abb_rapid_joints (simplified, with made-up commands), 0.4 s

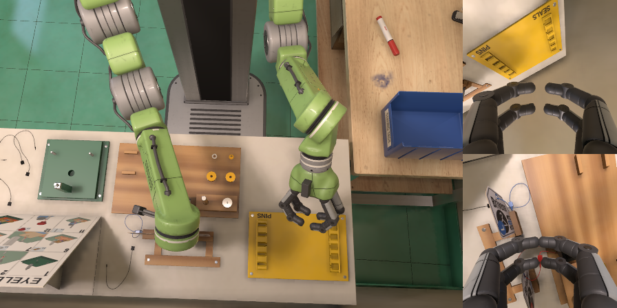R joints -22 15 40 52 66 -165 -73, 520 -58 50, -13 -20 -97, -97 25 8, 0, tips 18 -7 130, 18 6 130, -18 9 131, -18 -10 131. L joints 8 -32 60 102 35 -105 -94, 528 256 172, 68 7 -73, 33 86 39, 13, tips 18 14 131, 18 -14 131, -18 -14 131, -18 14 131. Torso joints 727. Base. Camera 595 89 976, -26 -1 -97, -3 100 0
T_ROB_R: MoveAbsJ [-21.8,15.4,40.4,51.8,66.3,-164.9,-72.7], v10, fine, tool0;
T_ROB_R: g_MoveTo 0.0;
T_ROB_R: Set_thumb [18.4,-7.3,129.9];
T_ROB_R: Set_index [18.4,5.7,130.2];
T_ROB_R: Set_middle [-18.4,9.1,131.1];
T_ROB_R: Set_ring [-18.4,-9.5,131.0];
T_ROB_L: MoveAbsJ [8.5,-32.2,59.9,102.0,34.8,-104.7,-93.9], v10, fine, tool0;
T_ROB_L: g_MoveTo 12.9;
T_ROB_L: Set_thumb [18.4,14.4,130.5];
T_ROB_L: Set_index [18.4,-14.5,130.5];
T_ROB_L: Set_middle [-18.4,-14.2,130.6];
T_ROB_L: Set_ring [-18.4,14.2,130.5];
Set_torso [727.4];
Set_base [0.0,0.0,0.0];

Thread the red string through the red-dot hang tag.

T_ROB_R: MoveAbsJ [-21.7,23.1,22.5,62.3,57.2,-157.6,-91.8], v200, fine, tool0;
T_ROB_R: Set_thumb [18.4,-5.7,129.6];
T_ROB_R: Set_index [18.4,3.4,128.8];
T_ROB_R: Set_middle [-18.4,4.2,128.6];
T_ROB_R: Set_ring [-18.4,-4.7,128.6];
T_ROB_L: MoveAbsJ [8.6,-33.0,58.0,104.3,31.5,-101.6,-96.8], v30, fine, tool0;
T_ROB_L: g_MoveTo 13.0;
T_ROB_L: Set_thumb [18.4,14.7,130.5];
T_ROB_L: Set_index [18.4,-14.4,130.6];
T_ROB_L: Set_middle [-18.4,-14.3,130.5];
T_ROB_L: Set_ring [-18.4,14.3,130.5];
Set_base [0.0,0.1,0.0];
